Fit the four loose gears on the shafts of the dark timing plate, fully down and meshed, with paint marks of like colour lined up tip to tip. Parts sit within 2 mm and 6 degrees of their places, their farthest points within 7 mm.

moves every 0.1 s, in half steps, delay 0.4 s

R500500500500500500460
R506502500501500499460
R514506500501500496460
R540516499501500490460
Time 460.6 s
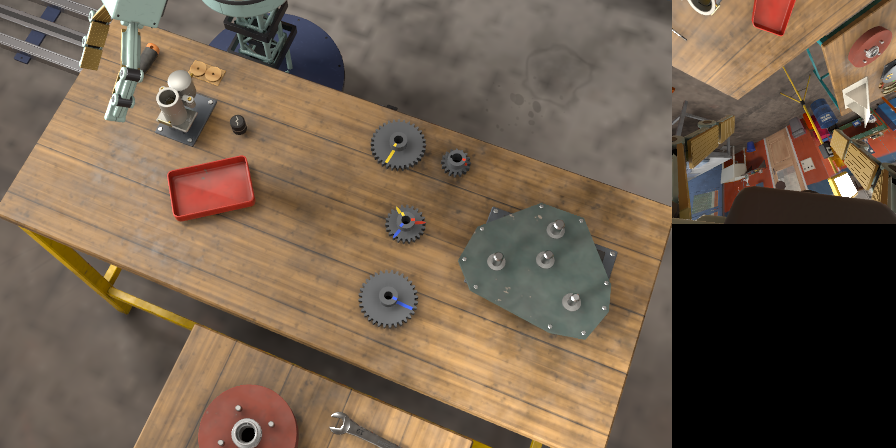C569 R386802428457570443546462420176e427646543

R568526499504500482460
R590532499507498476460
R599536498507498473460
R603538500507496470460
R605538498507496467460
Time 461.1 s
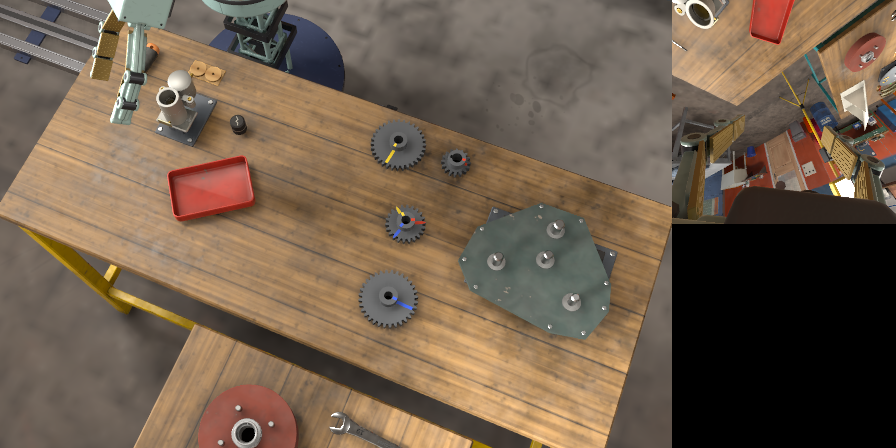C569 R392805428461573444544461419140e428646543

R603538500508496466465
R603542500508494466500
R598544500508494466500
R588540501509494467500
R586536500509494467500
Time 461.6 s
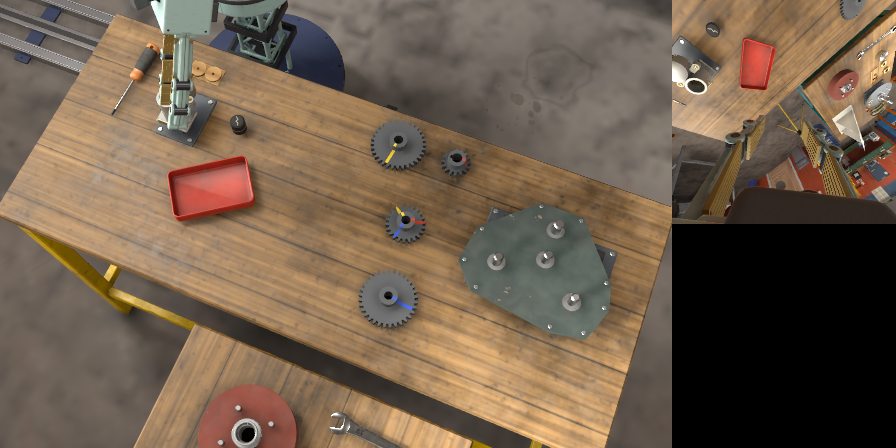C569 R421816428482584448533456417061e434648539

R593540501512494467500
R598542503514494466500
R599544504516494466500
R599544504515494467500
R599548504515494467500
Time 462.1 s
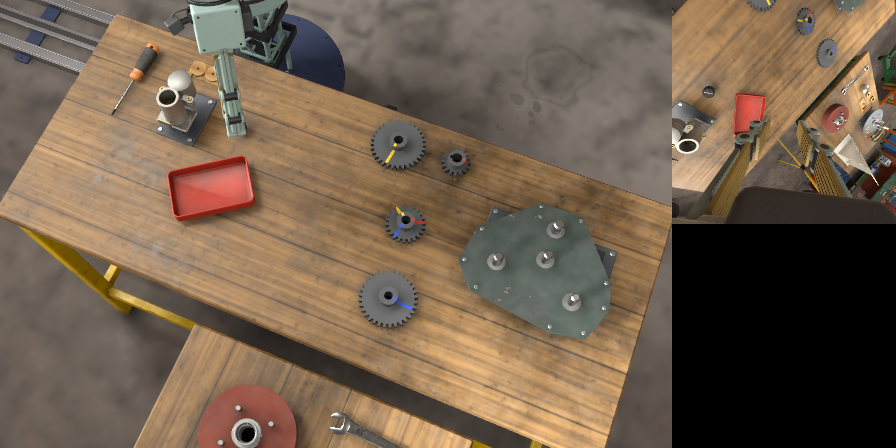C569 R444826428505589455524455414055e436651531

R598548506515496467500
R596548507515496470500
R595550508514498471500
R595552508515498473500
R595554508515498473500
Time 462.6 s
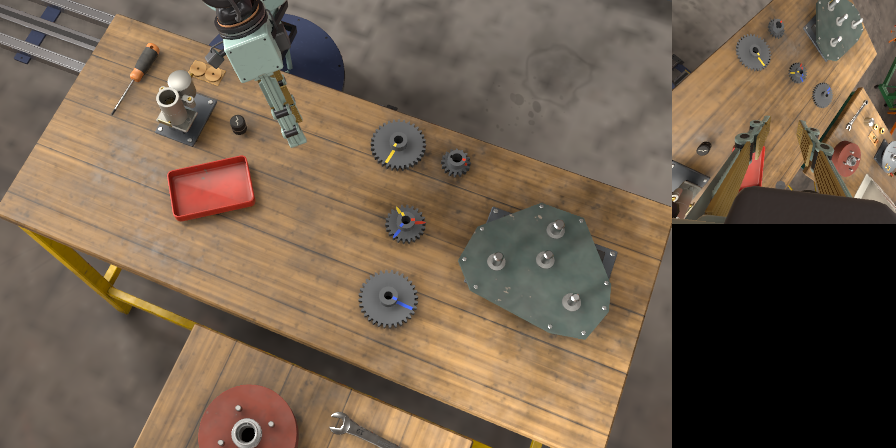C569 R473840430532589469515463408055e440660512

R594554510514498474500
R592554511512500476500
R594554513514500477500
R594554513515498479500
R592554511514498480500
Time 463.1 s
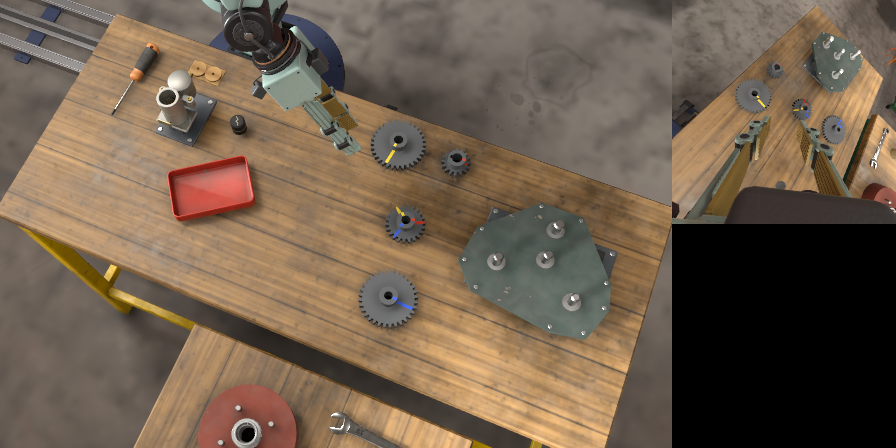C569 R496853432549585481509473404055e446671496

R592554511514500480500
R595554511514500480500
R592554511514500483500
R589552511514500483500
R584550511512502484500
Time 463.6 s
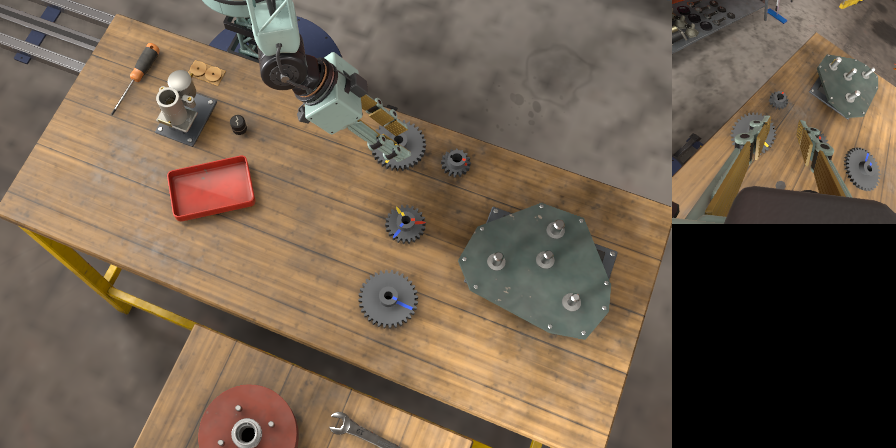C569 R524869436564576493506486401055e461692476

R567542509508502486500
R550530509505500489500
R527518504504502493500
R513508501
R504502501500500497500
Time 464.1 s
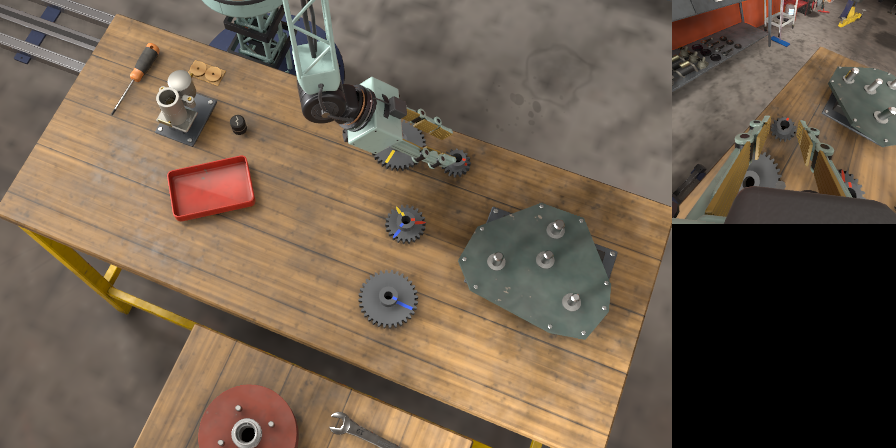C569 R546882438573569502504498400055e473708466

hold
hold
hold
R500496497
R500492494
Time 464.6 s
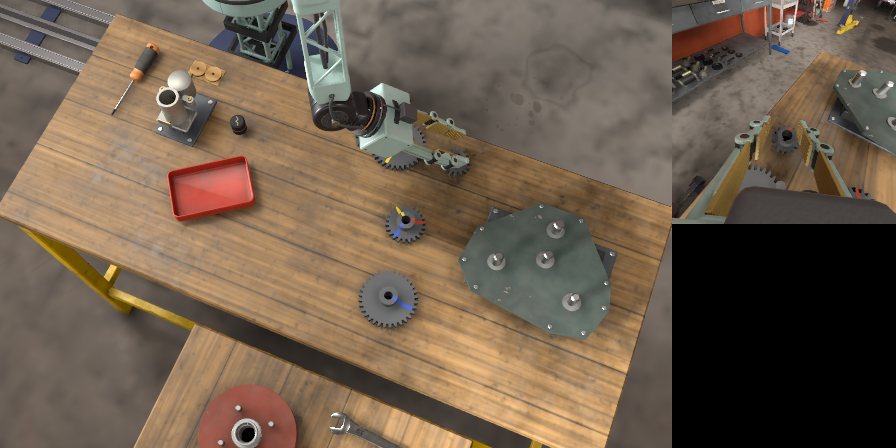C569 R551886439576565503504500400055e478715462

R498490490
R497494489
R497510492
R499526496
R500532497
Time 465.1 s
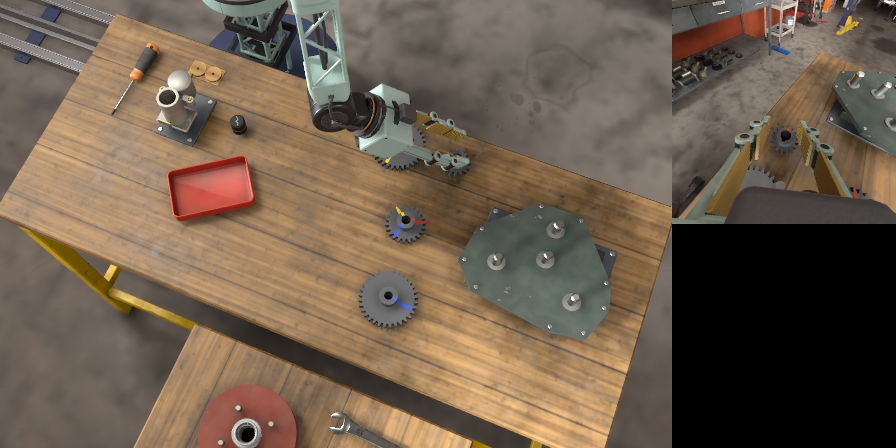C569 R551884438576565503504500400055e477714463

R500528497500500500472
R500518500
R500510500
hold
hold
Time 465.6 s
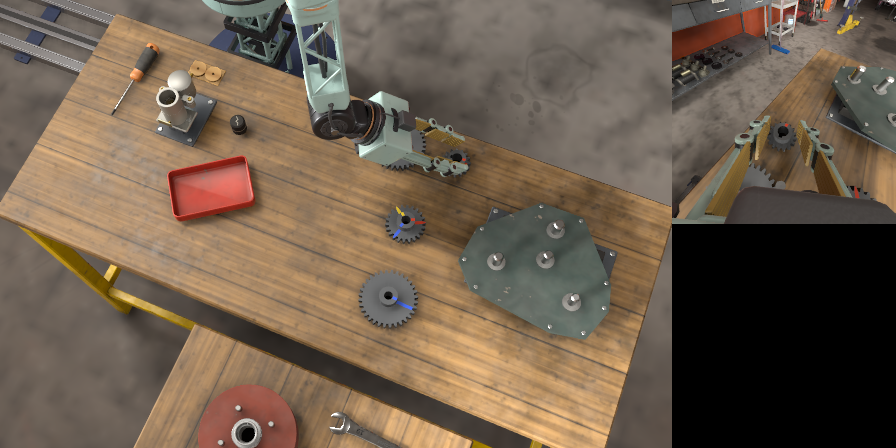C569 R551889437576565504504501400055e478718460

hold
hold
R500494500
R501482499500502500500
R506462494500506500500
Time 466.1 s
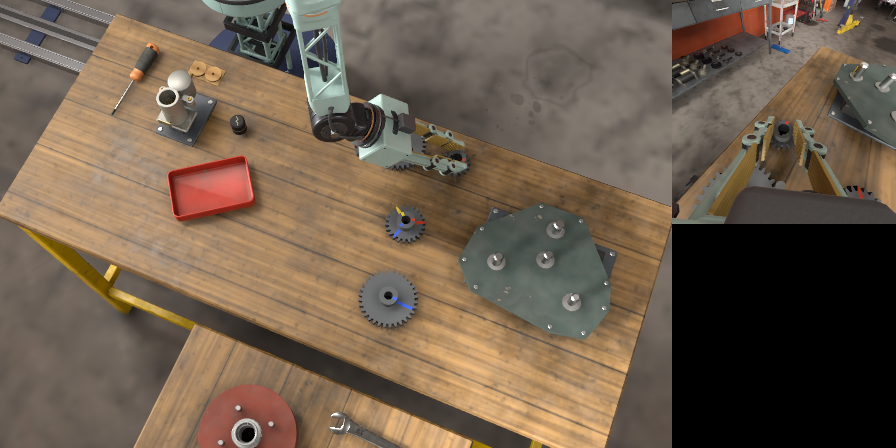C569 R551891437576565504504500400038e478721459

R511444489500512500500
R522436480500522500500
R532434473500532500500
R536436468500536500500
R536440468500536500500
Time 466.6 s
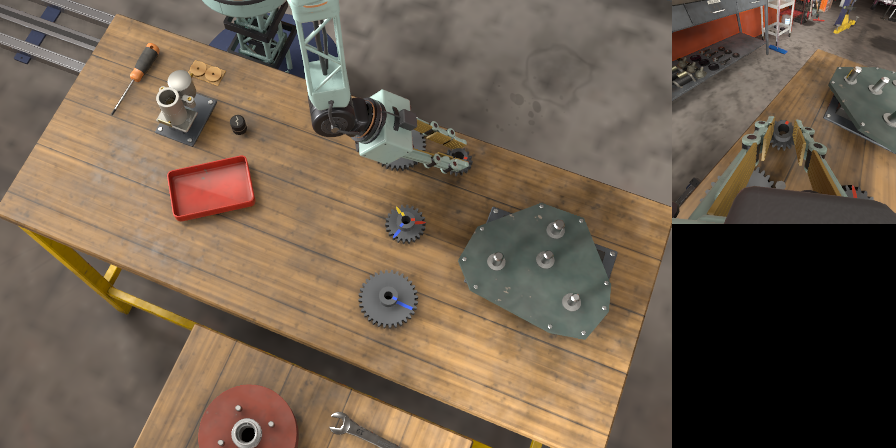C569 R552884435576565500499501400038e478714463

R538452467499538499500
R538466467499538499500
R538482467499538499500
R539492465499538499500
R539498465497540500500
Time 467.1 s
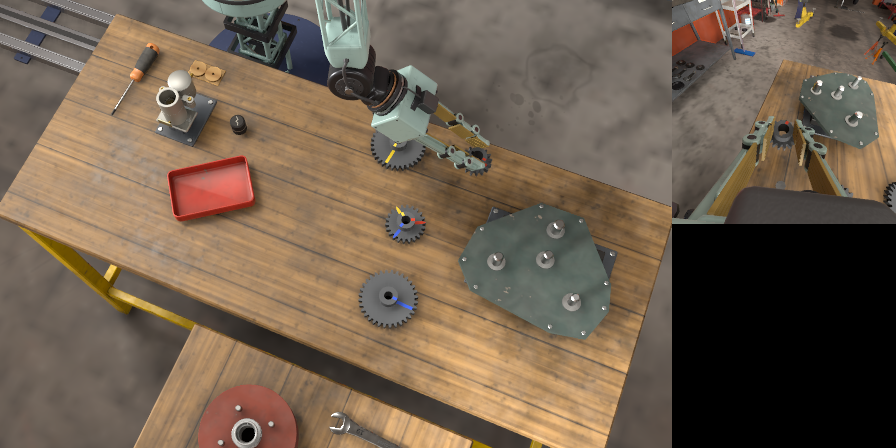C569 R560869428572566479471501404038e484701475

R538498467499540501500
R538498467499538501500
R538498467499538501500
R538498467497540500500
R538498470497538500500
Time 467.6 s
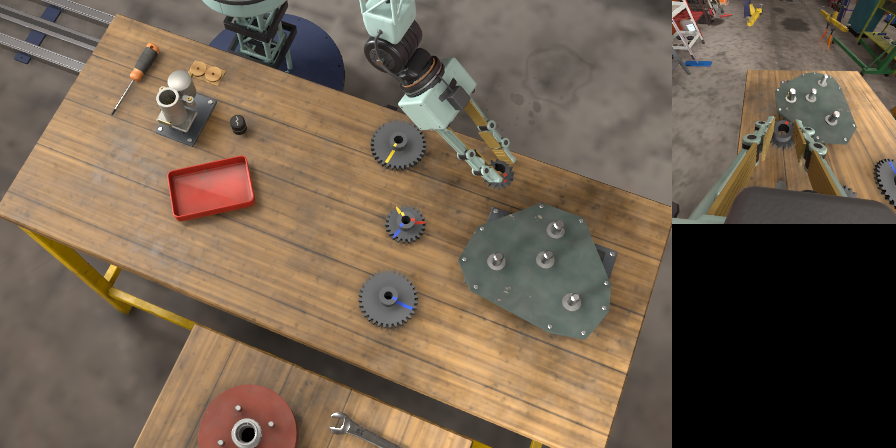C569 R570866419561565455440501420038e498698486

R536498468497536500500
R535500470499536499500
R535498473499534499500
R534498474497532500500
R532498473497530500500
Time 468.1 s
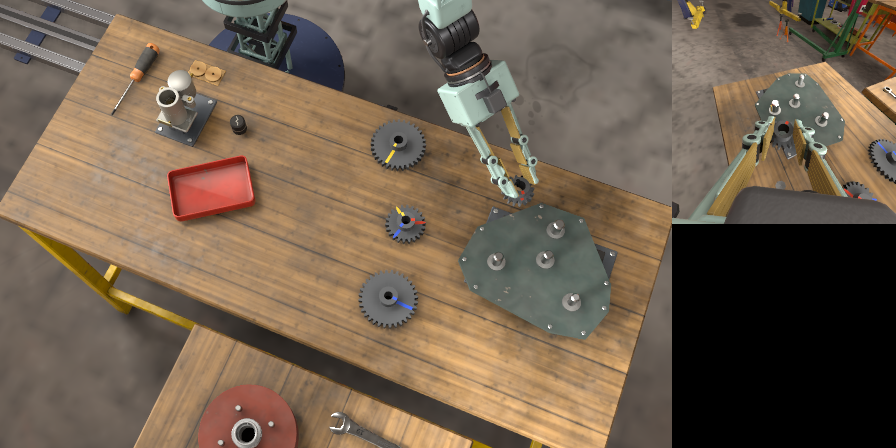C569 R581866410542566437416501445038e514700496

R532498473497530500500
R532498470497530500500
R532498470497530500500
R533500471496530499500
R532498473496528499500
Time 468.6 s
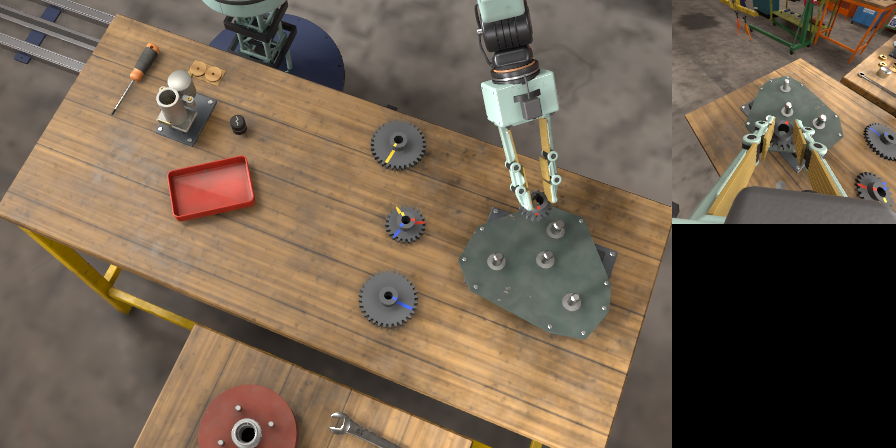C569 R589866402521566428404501473038e528706502

R528500477496524499500
R520500483497516500500
R510498490496508499500
hold
R501498499499500499500
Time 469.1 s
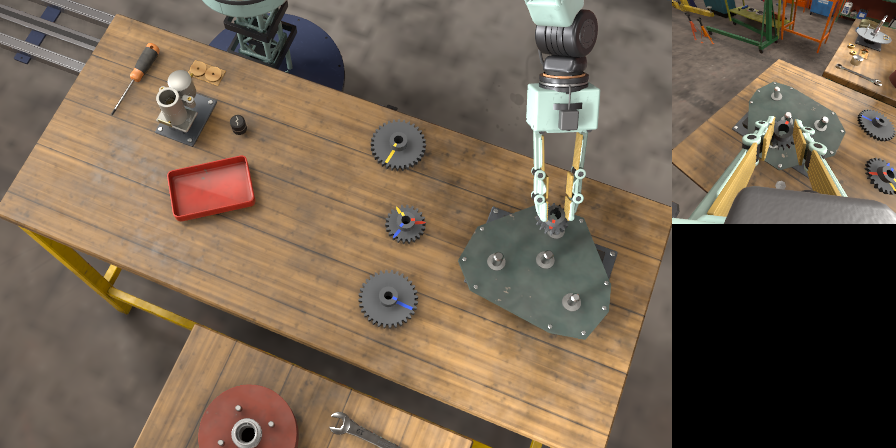C569 R598866395499566425400500501038e539717505

hold
hold
hold
R504504501
R510510501
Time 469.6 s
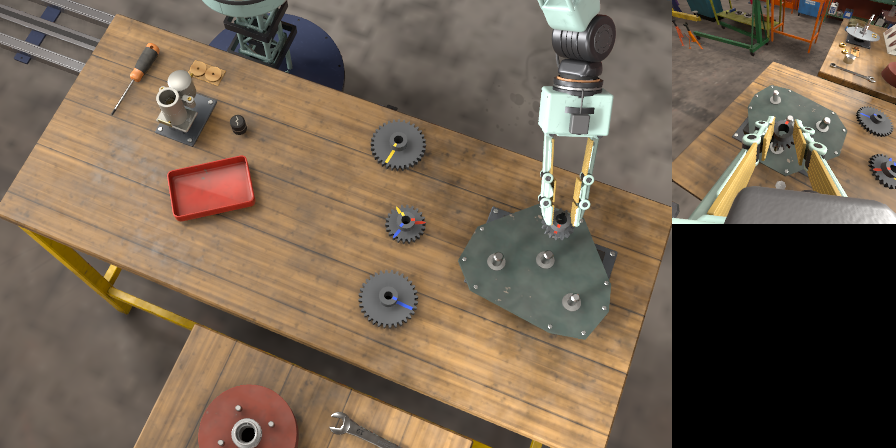C569 R600866393495565424400501507038e543722505

R510514501
R507514501
R503514503499498499500
R501516501
R501526501
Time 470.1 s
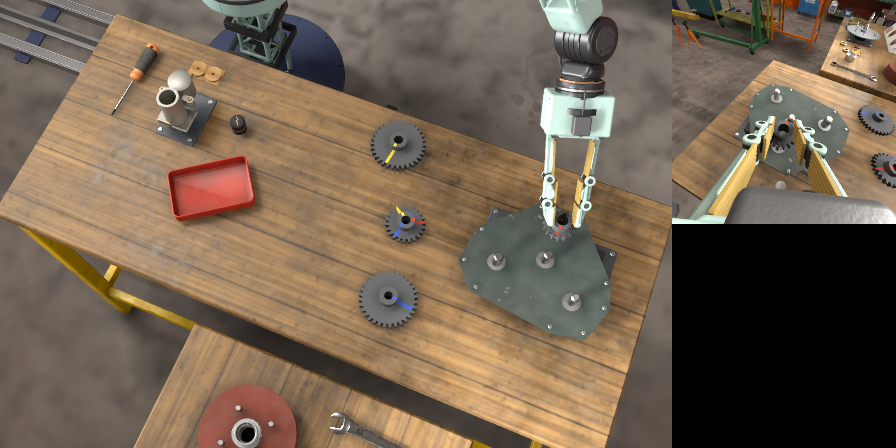C569 R601868393495565424400500507038e544724505

R500536500
R499546501
R499556504
R500552506
R500548503
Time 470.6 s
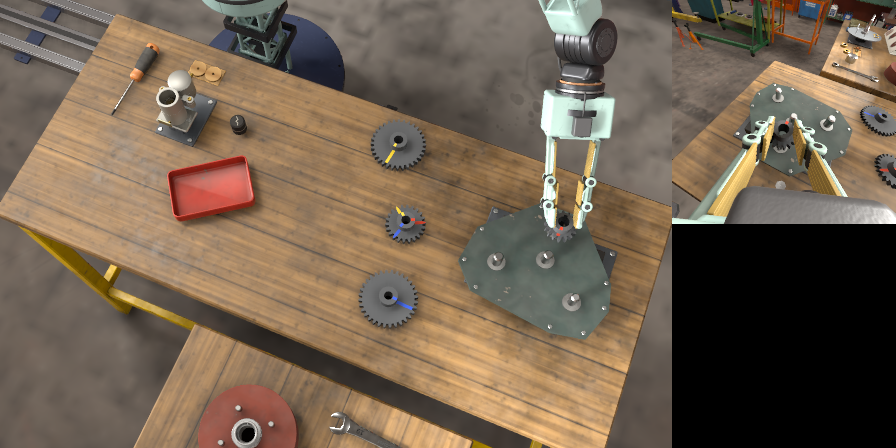C569 R602869392495564423400500507038e545725504

R501552501
R501556501511498500516
hold
hold
hold
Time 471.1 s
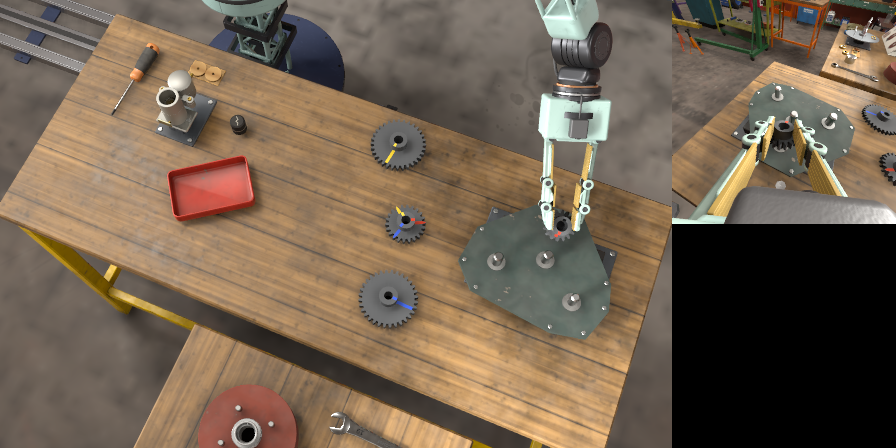C569 R601873393495562421400501507039e547729504

hold
hold
R497550506
hold
hold
